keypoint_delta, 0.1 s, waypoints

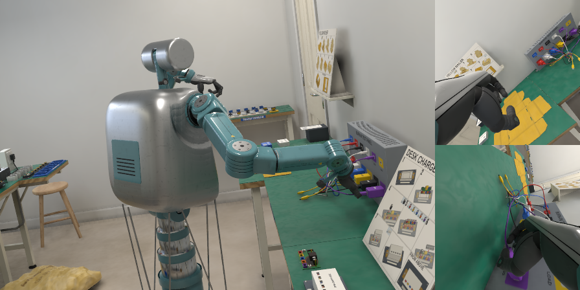R 380 557 1597, 50 87 -1, 1 0 100, 5, tips 17 33 106, 18 63 107, 7 43 74. L -52 252 2270, 26 97 -1, -97 26 3, 13, tips 17 -28 107, 17 -67 108, 6 -44 74. Base. Camera 1424, -3 20 98, 99 15 0

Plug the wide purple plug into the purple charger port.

R499500500501500506500500496t500502500i501492500m500500500 L499500501502500500502500500i500500500m500500500 B500500500
